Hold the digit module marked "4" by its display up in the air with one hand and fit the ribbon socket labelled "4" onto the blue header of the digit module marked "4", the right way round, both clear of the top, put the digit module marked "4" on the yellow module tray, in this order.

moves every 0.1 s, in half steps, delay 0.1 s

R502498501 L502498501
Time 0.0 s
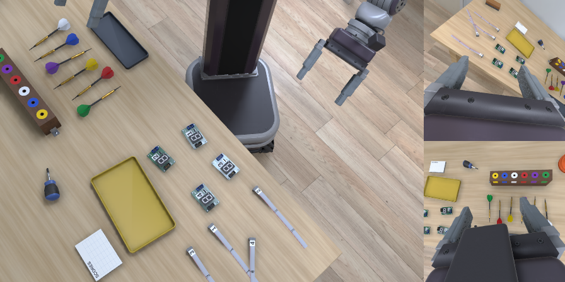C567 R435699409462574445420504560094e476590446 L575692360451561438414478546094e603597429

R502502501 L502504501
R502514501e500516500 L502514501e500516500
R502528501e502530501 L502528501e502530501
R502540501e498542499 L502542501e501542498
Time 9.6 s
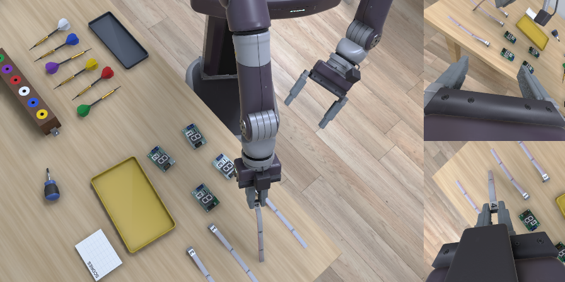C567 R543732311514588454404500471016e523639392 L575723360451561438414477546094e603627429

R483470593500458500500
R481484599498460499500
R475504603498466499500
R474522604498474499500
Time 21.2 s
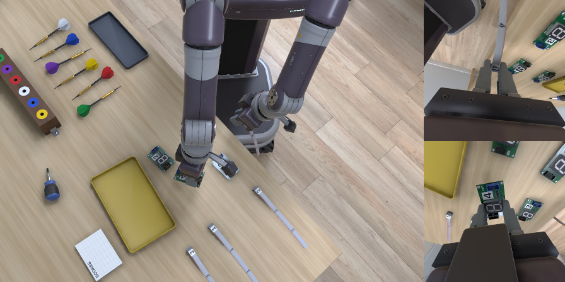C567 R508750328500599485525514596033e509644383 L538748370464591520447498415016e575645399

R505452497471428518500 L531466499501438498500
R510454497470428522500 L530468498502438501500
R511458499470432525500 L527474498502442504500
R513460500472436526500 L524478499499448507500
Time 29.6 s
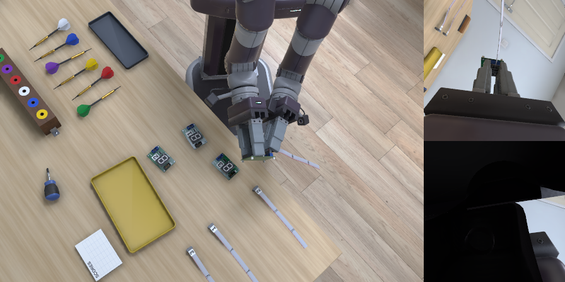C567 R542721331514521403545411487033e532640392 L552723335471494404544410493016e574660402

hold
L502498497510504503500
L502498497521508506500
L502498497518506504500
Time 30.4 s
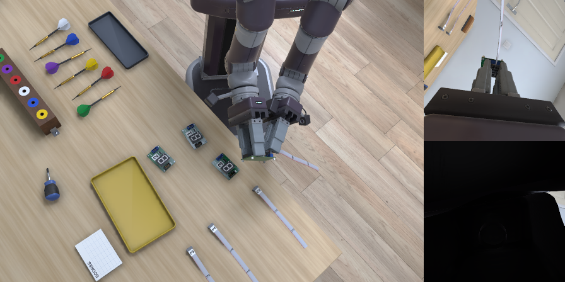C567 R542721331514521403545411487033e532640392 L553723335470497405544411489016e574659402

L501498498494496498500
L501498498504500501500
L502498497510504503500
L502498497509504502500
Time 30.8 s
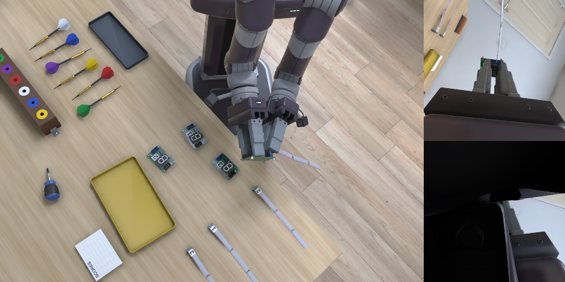C567 R541721331514521403545411488033e532640391 L552723335472493404544410494016e574660402

hold
hold
hold
hold
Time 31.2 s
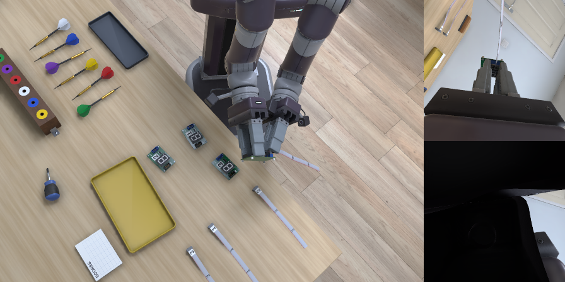C567 R542721331514521403545411488033e532640391 L553723335470497405544411489016e575658402

hold
hold
hold
L500498497493496499500
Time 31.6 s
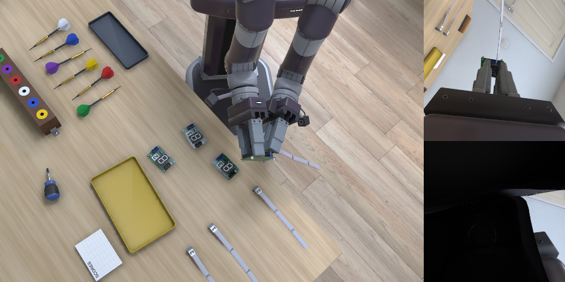C567 R542721331514521403545411488033e532640391 L552723335470496405544411489016e575658402

L500498497486494499500
hold
L501498496498502499500
L501498496512508501500
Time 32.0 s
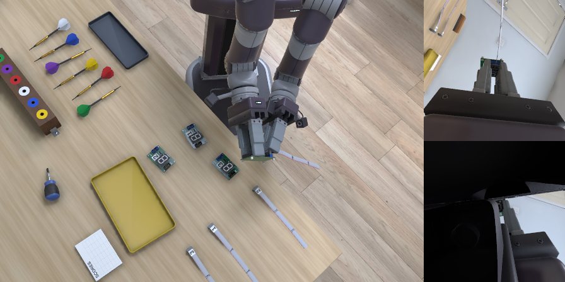C567 R541721331514521403545411488033e532640391 L552723335471491405544410495016e574661402

L501498496522512504500
L502498497518510504500
L502498497504504501500
L501498496488494499500
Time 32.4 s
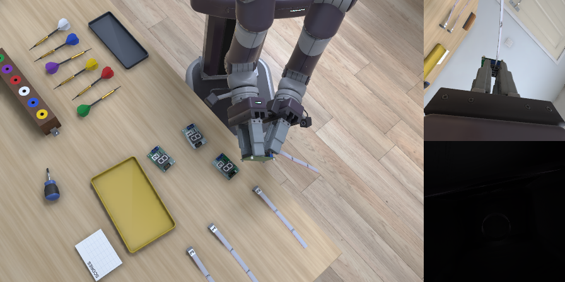C567 R542721331514521403545411488033e532640391 L553723335464500407545412483016e578656402

L500498497478488496500
L500498497481490495500
hold
L500498497506502502500
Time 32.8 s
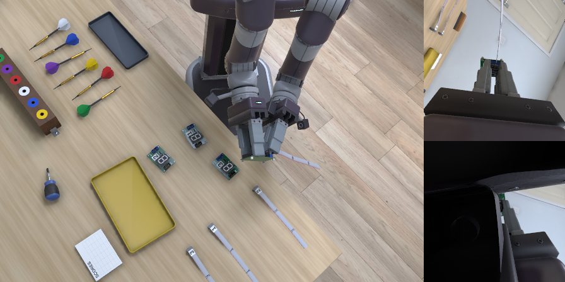C567 R541721331514521403545411487033e532640392 L552723335470490405543410496016e575661401

L502498497513504503500
hold
L500498497503500500500
L500498497
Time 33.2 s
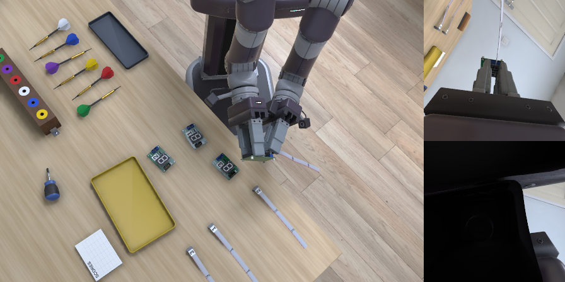C567 R541721331514521403545411488033e532640391 L552723335468495406544411490016e576659401

hold
hold
hold
hold
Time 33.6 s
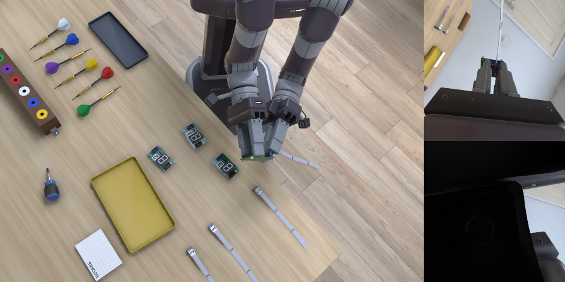C567 R541721331514521403545411487033e532640391 L552723335468495406544411490016e576659402

hold
hold
hold
hold
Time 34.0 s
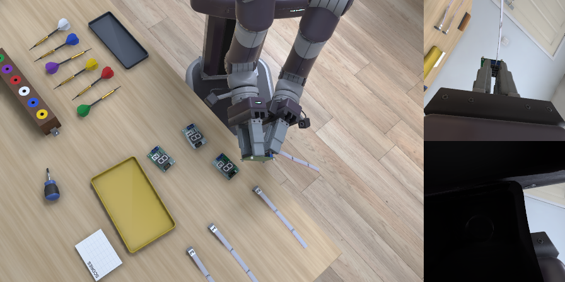C567 R541721331514521403545411487033e532640391 L552723335468495406544411490016e576659402

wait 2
L500498500
L500496503
L502496504
L501496506
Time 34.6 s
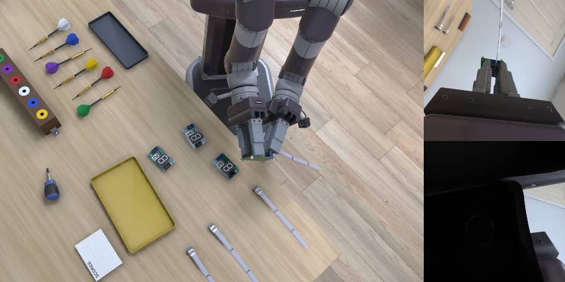C567 R542721331514521403545411488033e532640392 L552723335468495405544411490016e576659402

hold
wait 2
L500498503
L499498504
hold
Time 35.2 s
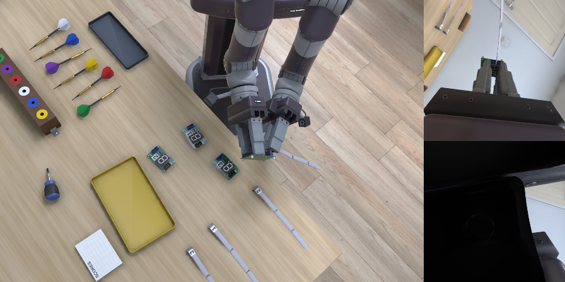C567 R542721331515521403544411488033e532640392 L553723336468495405544411490016e576658402

L499498504
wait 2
L502498501
L502498501500502500513
hold
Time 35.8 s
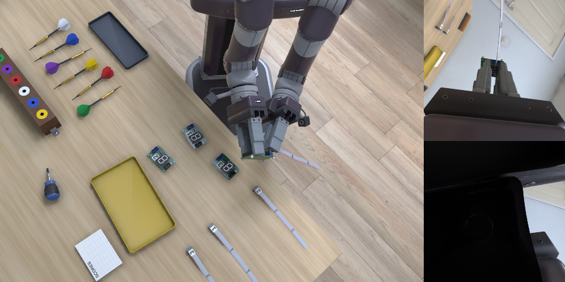C567 R542721331515521403545411488033e532640392 L553723336468495405544411490016e576659402

hold
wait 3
L502498504
L508500516
L515498530502500501500
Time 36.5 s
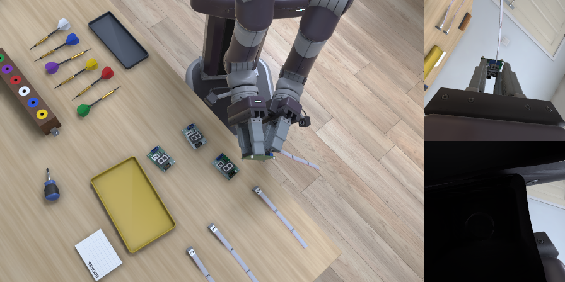C567 R542721331515521403545411488033e532640392 L553723336467495406544411489029e576658402

L525490543508500499500
L531482545515502497510
L526478528527506495500
L515480510537508496519
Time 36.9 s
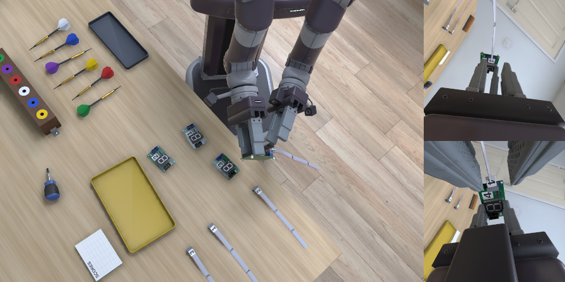C567 R542721331515521403545411488033e532640392 L557721343467501406543411484037e579653404

L508482499542510495500
L505484497543510493500
L504484495543510493500
L503482492545510495500
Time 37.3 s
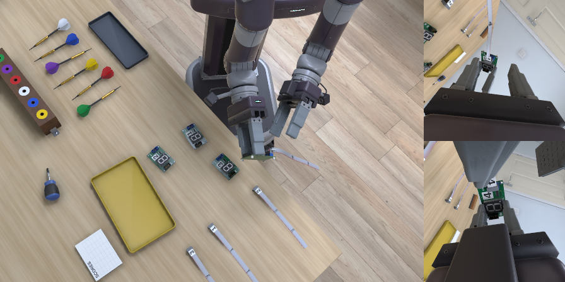C567 R542721331515521403545411488033e532640392 L560718344461533414537420453056e588631413

L503484492545510495500
L502484491542510495500
L500486490542510495500
L500486490542510495500
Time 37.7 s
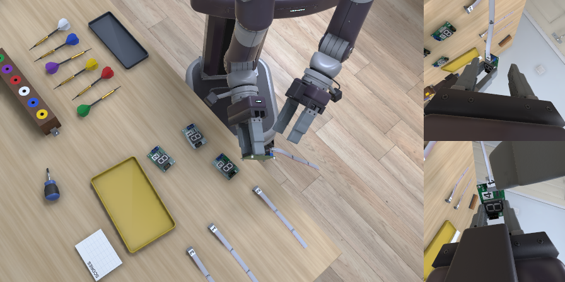C567 R542721331515521403545411488033e532640392 L560714341456558432530438428056e593621417

L502490491537510496500
L500490490532508497500
L499492489532508497500
L496492489538510497500
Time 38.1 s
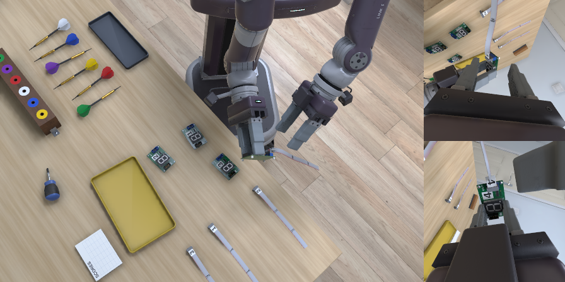C567 R542721331515521403545411487033e532640392 L560712339454574450524456413056e594620415

L496494489542512498500
L499496489544510496500
L499498489544510496500
L496500489544510496500
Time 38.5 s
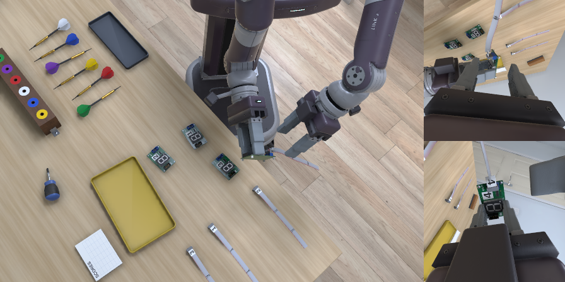C567 R542721331515521403545411487033e532640392 L559711336453585477516483403056e595626408

L493504489540510498500
L489508491534510499500
L488510496526508500500
L486514502514504501500
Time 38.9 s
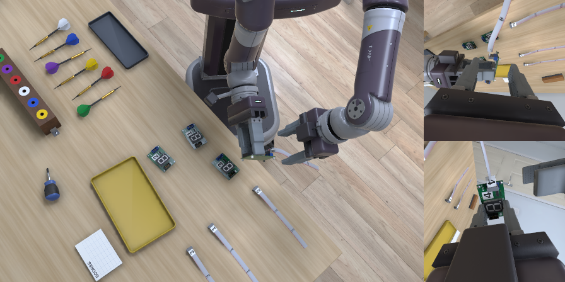C567 R542721331515521403545411487033e532640392 L558712333455589506509512401056e593643395

L486516505
hold
hold
hold
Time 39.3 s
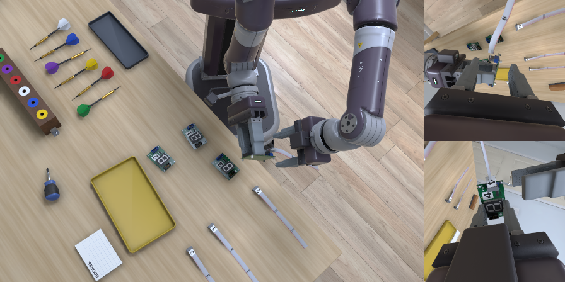C567 R542721331515521403545411488033e532640392 L556715333455589513507518402056e592650392

L499506502497500500500
L495516503496502502500
L488526506497502500500
L481534508
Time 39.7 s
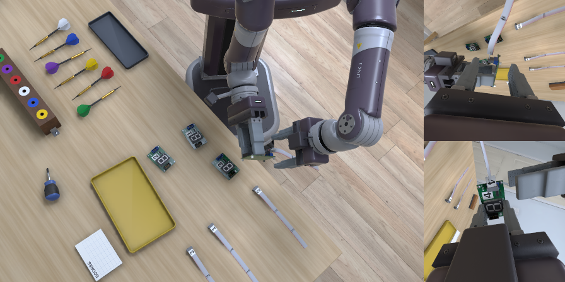C567 R542721331515521403545411488033e532640392 L555718333455589512506516402056e591650392

L478540508
L478542508500500500492
L482534506
L487524507499500502492
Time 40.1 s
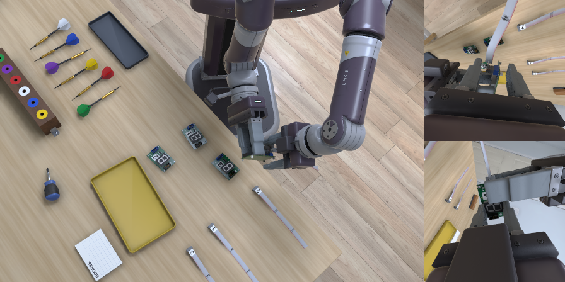C567 R542721331515521403545411487033e532640392 L550727334455589512506517402048e589653391

L492514507
L496506505
L499502502
hold
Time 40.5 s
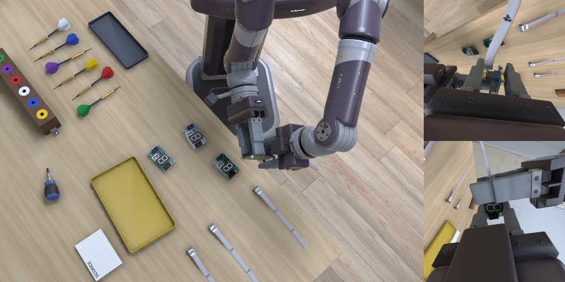C567 R542721331515521403545411488033e532640392 L549729335455588512506516401040e588654391

hold
L500496503500498500460
hold
L500498503498500499500
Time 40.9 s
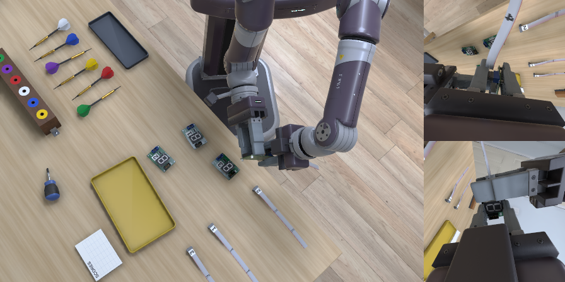C567 R542721332515521403545411487033e532640392 L549729334455588512507516402023e588654391

hold
hold
hold
hold
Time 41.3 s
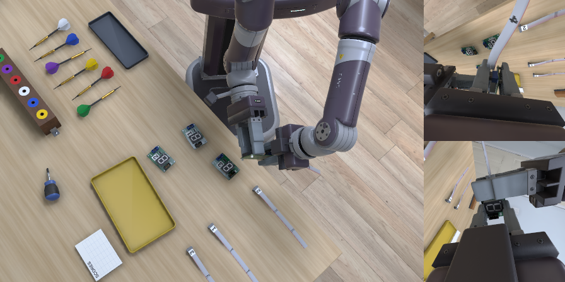C567 R541721332515521403544411488033e532640392 L549729334455589511507516402022e588653391

hold
hold
hold
hold
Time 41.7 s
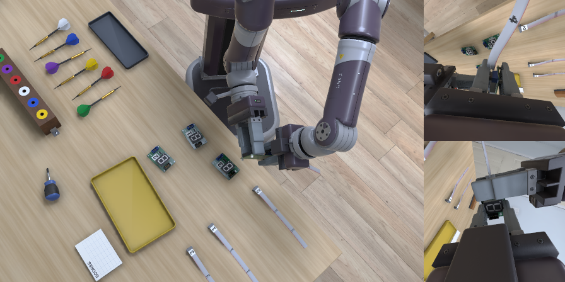C567 R542721332515521403544411488033e532640392 L549729334455589511507516402022e588653391

hold
hold
hold
hold
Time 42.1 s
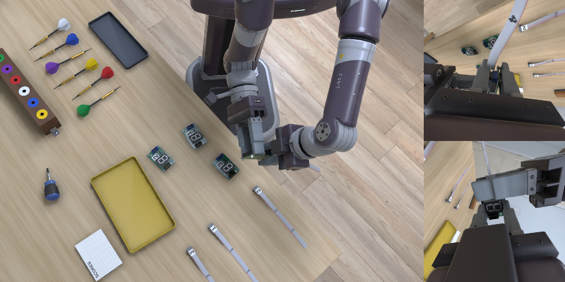C567 R542721332515521403544411488033e532640392 L549729334455589511507516402022e588653391

hold
hold
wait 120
L500498503500500500525
hold
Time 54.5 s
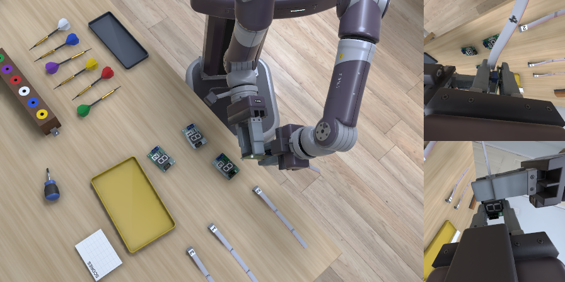C567 R542721332515521403544411488033e532640392 L549729334455589511507516401022e588653391

L500498503
hold
hold
hold
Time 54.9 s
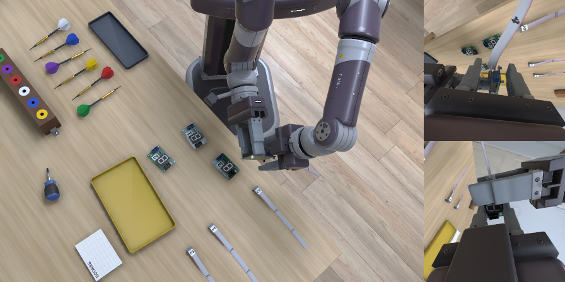C567 R542721331515521403545411488033e532640392 L549729334455589511507516402047e588653391

L502494501
L510482500
L518464499
L533442500
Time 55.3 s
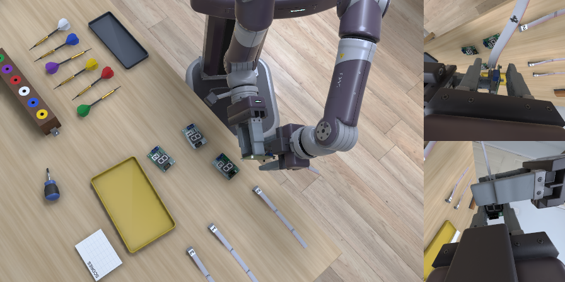C567 R542721331515521403545411488033e532640392 L550728334455589511507516402047e588653391

R496498502501502498500 L548426504
R483496502509504495500 L560426517
R466494498518506486500 L565438528
R438494495531512476500 L559454531
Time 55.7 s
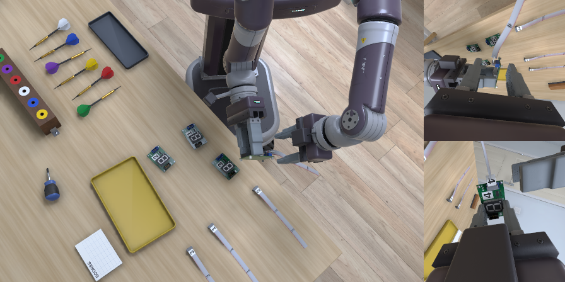C567 R540721331514524404543411484033e531639392 L559714335455589511507515401047e594644394

R417496493542518469500 L548466530
R407496493546526465500 L533476523
R405498494544534466500 L520482513
R407502493542540469500 L511490506
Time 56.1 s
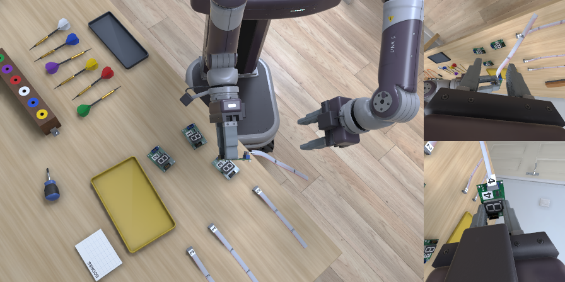C567 R524721329510546412520412457033e517627397 L569706340455589511507515401047e599635400

R408506491541544471500
R409510492538546471500
R411514494535548472500
R414520493532550472500
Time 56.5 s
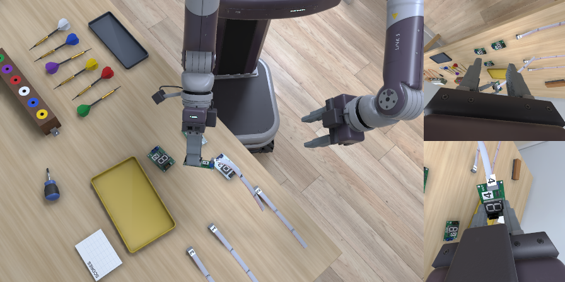C567 R502723327497571430478431431033e505621402 L571705341455589511507516402047e600634400

R415528495528552471500
R418536497525554471500
R421544497525552474500
R424552499526548477500
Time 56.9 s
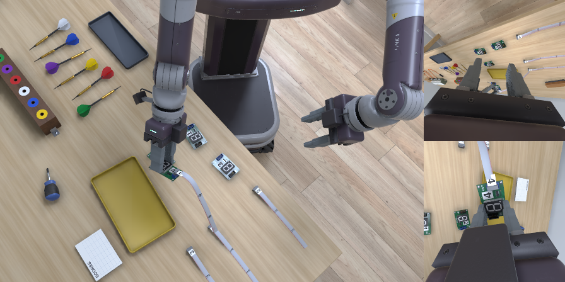C567 R484730326490586450439455435033e497626397 L571705341455589511507516402047e600634400

R428560504526542480500
R438568507531530483500
R449574511534520486500
R459580514535512487500
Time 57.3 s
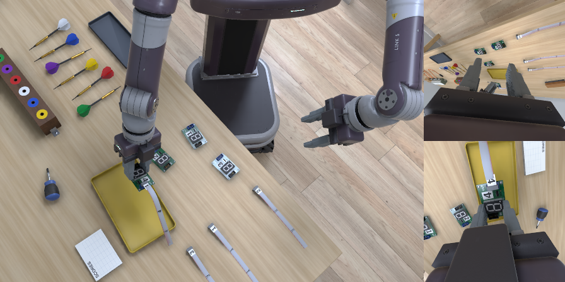C567 R470744327493596473418479447033e488641388 L571705341455589511507516401047e600634400

R468578515532508485500
R479568514521504486500
R487556513510502490500 L502498504
R494540511504502495500
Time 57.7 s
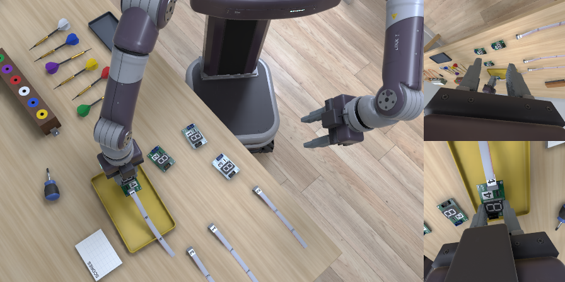C567 R463760329502600493414498449033e481658383 L570706340455589511507516402047e600634400

R497522508
R499508504
hold
hold
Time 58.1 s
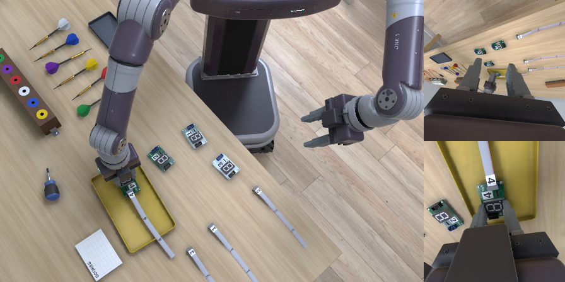C567 R462765330503600494413500450033e480660382 L571705341455589511507516402047e600634400

R503498502
R503502502
R502506501
R502508501
R500510503
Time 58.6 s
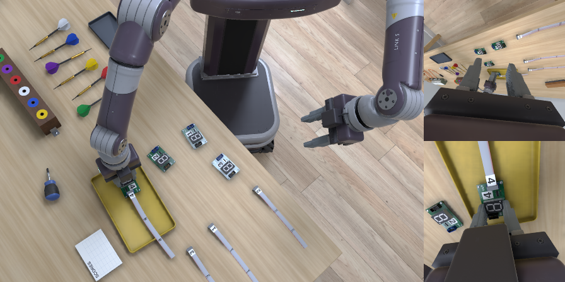C567 R462766330503600494413500450033e480661382 L571705341455589511507516402047e600634400

R502510504
R500496503
hold
R502498501
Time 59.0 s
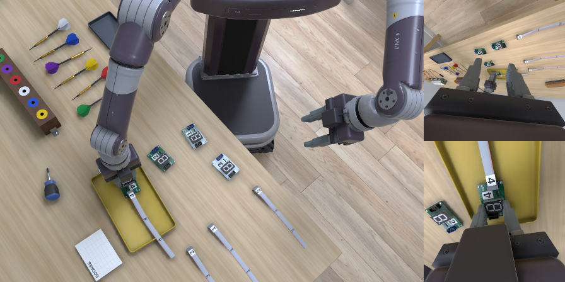C567 R462766330503600494413500450033e480662382 L571706341455589511507516402047e600634400

hold
hold
hold
R502498501500500500519
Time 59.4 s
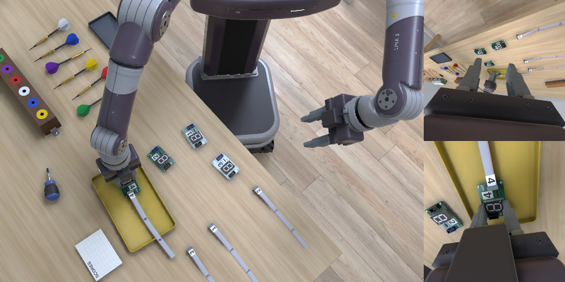C567 R462766330503600494413500450033e480662382 L571705341455589511507516402047e600634400

hold
hold
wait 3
R502488504
R502468504
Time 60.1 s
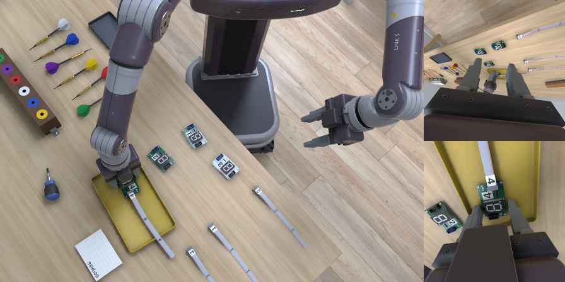C567 R462766330503600494413500450052e480661382 L571705341455589511507516402047e600634400

R506442512
R511414529
R516402541
R518414545
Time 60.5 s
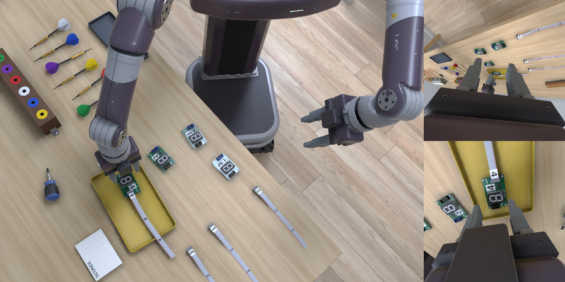C567 R463752334503600493413499450052e482646388 L571706341455589511507516402047e600634400

R516436538
R510456526
R506474515
hold
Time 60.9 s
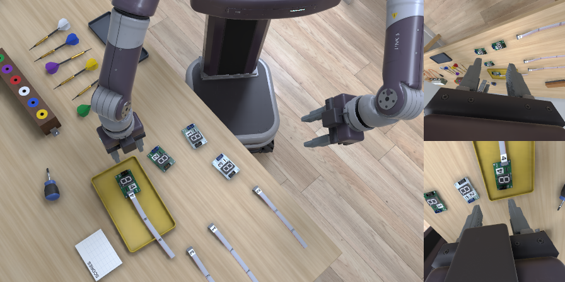C567 R466741340503600493413499450052e484637392 L571705341455589511507516402047e600634400

hold
hold
hold
hold
